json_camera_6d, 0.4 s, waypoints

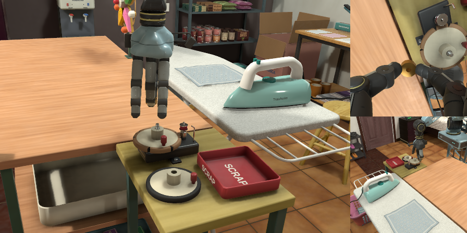R -59 -53 869, -4 91 41, 0 41 -91, 21, tips 0 -23 175, 30 108 170, 0 21 178, -30 94 176. Camera 432, 4 -91 -41
{"arm": {"position": [-0.059, -0.053, 0.869], "rotation": [0.999, 0.039, 0.014, -0.003, 0.409, -0.913], "gripper": 0.021, "thumb": [0.000, -0.023, 0.175], "index": [0.030, 0.108, 0.170], "middle": [0.000, 0.021, 0.178], "ring": [-0.030, 0.094, 0.176]}}

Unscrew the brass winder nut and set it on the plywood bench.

{"arm": {"position": [-0.069, -0.063, 0.911], "rotation": [0.758, 0.294, -0.582, -0.651, 0.288, -0.703], "gripper": 0.006, "thumb": [0.000, -0.007, 0.169], "index": [0.030, 0.109, 0.170], "middle": [0.000, -0.006, 0.167], "ring": [-0.030, 0.095, 0.176]}}
